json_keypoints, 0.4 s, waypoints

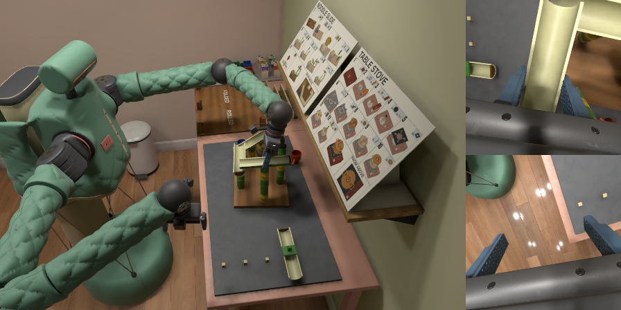R 543 -450 274, -4 27 -96, 100 4 -3, 110. L 794 -120 247, -24 -18 -95, -3 98 -18, 46. Camera 769 -1113 1155, -7 75 -66, 100 6 -4
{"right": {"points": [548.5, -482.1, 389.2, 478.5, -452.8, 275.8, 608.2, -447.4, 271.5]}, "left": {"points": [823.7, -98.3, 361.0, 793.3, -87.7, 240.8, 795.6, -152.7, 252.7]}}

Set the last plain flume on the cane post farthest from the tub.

{"right": {"points": [548.1, -482.0, 389.9, 478.1, -452.6, 276.5, 607.8, -447.2, 272.2]}, "left": {"points": [821.7, -99.9, 349.1, 791.1, -93.9, 229.8, 793.1, -149.5, 239.9]}}
